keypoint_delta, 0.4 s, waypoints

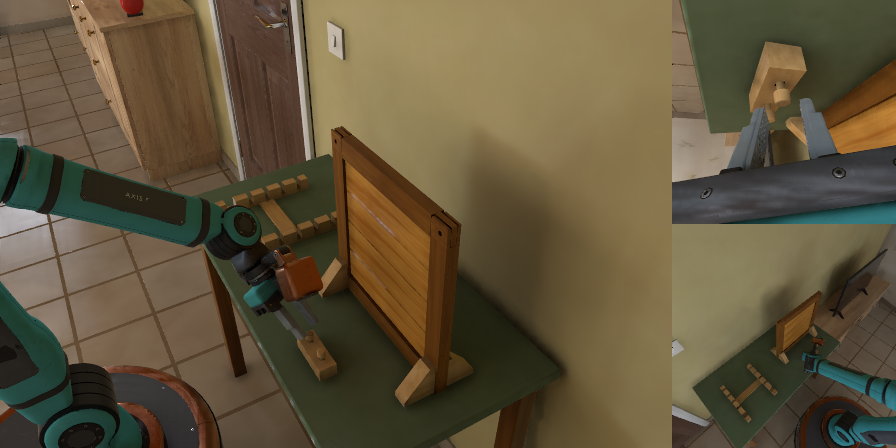R -102 818 777, 55 76 -35, 53 0 85, 32. Base. Camera 1585, -3 60 80, 100 5 0

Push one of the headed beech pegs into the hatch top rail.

R506513497500500499500500499 B500500500
